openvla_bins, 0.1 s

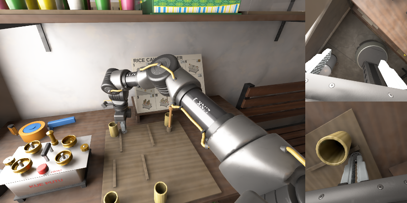R -149 137 734, 0 85 53, -1 -53 85, 7. L -502 250 88, 0 85 52, 76 -34 55, 110. Base. Head -34 32. Camera 540, 0 -85 -53

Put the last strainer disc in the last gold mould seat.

128 125 126 128 128 128 0 128 128 128 128 128 128 255 128 128 128 128 128
